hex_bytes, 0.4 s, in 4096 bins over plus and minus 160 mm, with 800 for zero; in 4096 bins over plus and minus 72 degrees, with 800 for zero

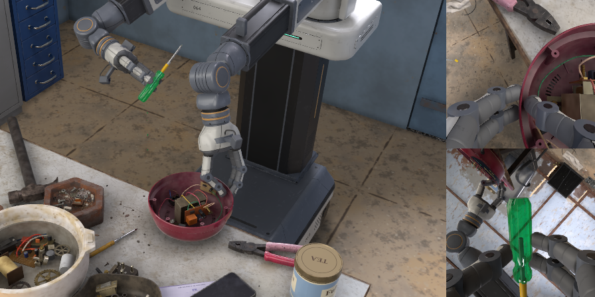R -127 852 1410, 73 17 -66, 39 70 61, 14, tips 0 -15 144, 12 17 147, -12 15 146. L 65 915 1085, 20 91 -37, -88 0 -48, 0, tips 0 12 145, 12 -5 147, -12 -6 146. Camera 1753, 4 60 80, 100 -6 0

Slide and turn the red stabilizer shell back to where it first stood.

7F47498756D6800364FF58008008008008008008008008008F086F86F7AA7FE8C2FFF800800800800800800800800800
